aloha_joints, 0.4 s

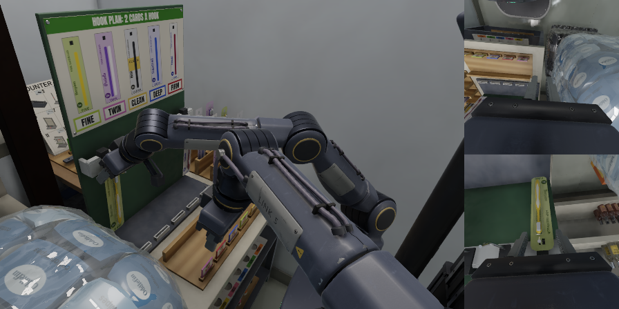R joints -50 61 -24 41 -21 58 43, 652 147 271, 66 2 -75, -1 100 2, 57. L joints -49 -13 -16 111 -27 83 35, 314 191 282, 21 0 -98, 0 100 0, 17. Torso joints 387. Base. Camera 124 518 721, 39 -75 -54, -86 -50 8
[-0.848, -0.225, -0.275, 1.944, -0.471, 1.441, 0.613, 0.15, -0.881, 1.073, -0.420, 0.718, -0.365, 1.019, 0.744, 0.52, 0.387, 0.000, 0.000, 0.000]

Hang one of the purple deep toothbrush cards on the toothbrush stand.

[-0.848, -0.225, -0.274, 1.944, -0.471, 1.441, 0.614, 0.15, -0.991, 0.890, -0.453, 0.952, -0.400, 1.001, 0.783, 0.63, 0.387, 0.000, 0.000, 0.000]
